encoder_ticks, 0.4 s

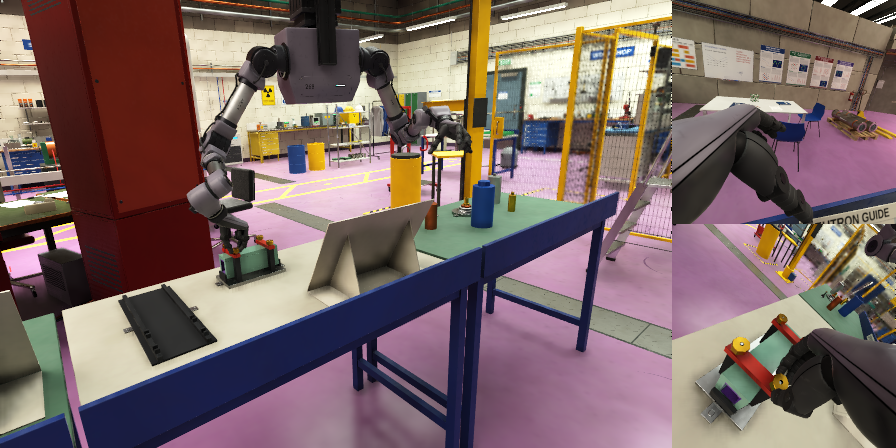R joints -10 35 86 67 -96 -122, 241 -418 129, 0 -1 -100, -46 89 -1, 16, tips 15 31 124, 22 64 125, 5 60 124, -12 43 56, -28 40 50. L joints -18 30 132 29 -41 52, 460 262 427, 40 -63 -66, -92 -32 -24, 96, tips 15 12 123, 26 -105 124, 5 -106 125, -16 -106 122, -40 -102 103. Torso joints 764. Base. Camera 1544 -568 569, -89 35 -28, 38 92 -4
1929,2445,3027,2806,960,660,16,15,31,124,22,64,125,5,60,124,-12,43,56,-28,40,50,1843,2392,3551,2375,1577,2637,96,15,12,123,26,-105,124,5,-106,125,-16,-106,122,-40,-102,103,764,0,0,2048

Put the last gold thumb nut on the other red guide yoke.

1766,2553,3103,3005,1341,1009,1,20,64,110,20,46,118,5,46,117,-12,42,56,-27,40,51,1842,2394,3552,2374,1578,2639,96,15,12,123,26,-105,124,5,-106,125,-16,-106,122,-40,-102,103,764,0,0,2048
